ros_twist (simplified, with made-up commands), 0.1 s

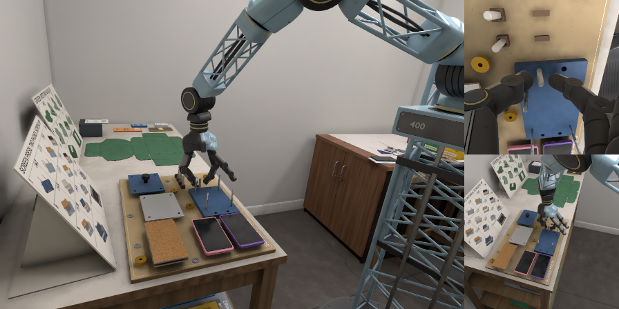R 554 -531 65, -8 2 -100, -95 30 8, 19, tips 0 -23 176, 30 112 167, 0 19 178, -30 111 168. Camera 1022 241 472, -58 -75 -32, -81 58 9

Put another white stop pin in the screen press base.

twist: {linear: {x: 0.000, y: 0.000, z: 0.039}, angular: {x: 0.00, y: 0.00, z: 0.00}}
gripper: {position: 0.020}
thumb: {thumb_x: 0.000, thumb_y: 0.000, thumb_z: 0.000}
index: {index_x: 0.000, index_y: 0.015, index_z: -0.010}
middle: {middle_x: 0.000, middle_y: 0.000, middle_z: 0.000}
ring: {ring_x: 0.000, ring_y: 0.011, ring_z: -0.008}
